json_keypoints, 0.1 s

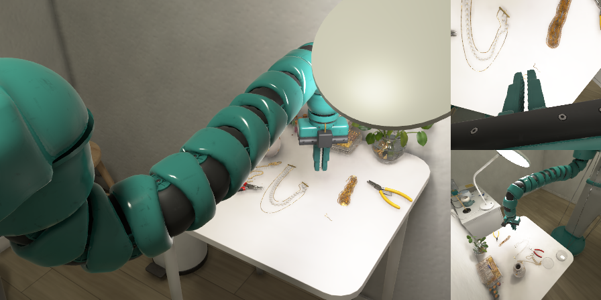R 794 -220 130, 0 0 -100, 57 -82 0, 7. Camera -100 -640 819, 66 52 -54, 59 -81 -6
{"arm": {"points": [794.5, -220.0, 250.2, 786.7, -208.8, 130.2, 802.1, -230.9, 130.2]}}

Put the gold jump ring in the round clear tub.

{"arm": {"points": [777.2, -181.9, 246.1, 770.5, -171.2, 126.1, 783.3, -192.1, 126.1]}}
